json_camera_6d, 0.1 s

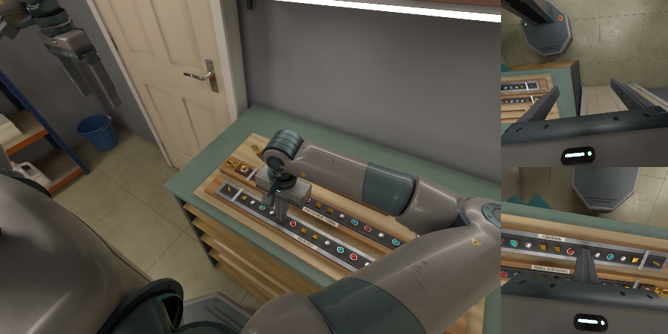R 89 137 687, 8 65 75, -82 -38 42, 0. L -415 -196 667, 9 67 74, -85 -33 40, 128. Base. Camera 666, -8 -66 -74
{"right": {"position": [0.089, 0.137, 0.687], "rotation": [-0.566, 0.651, -0.505, -0.820, -0.384, 0.425], "gripper": 0.000}, "left": {"position": [-0.415, -0.196, 0.667], "rotation": [-0.512, 0.667, -0.541, -0.855, -0.333, 0.398], "gripper": 0.128}, "base": [0.000, 0.000, 0.000]}

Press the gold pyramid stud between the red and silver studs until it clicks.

{"right": {"position": [0.091, 0.149, 0.699], "rotation": [-0.569, 0.643, -0.514, -0.819, -0.381, 0.429], "gripper": 0.000}, "left": {"position": [-0.413, -0.197, 0.669], "rotation": [-0.512, 0.666, -0.543, -0.855, -0.333, 0.398], "gripper": 0.128}, "base": [0.000, 0.000, 0.000]}
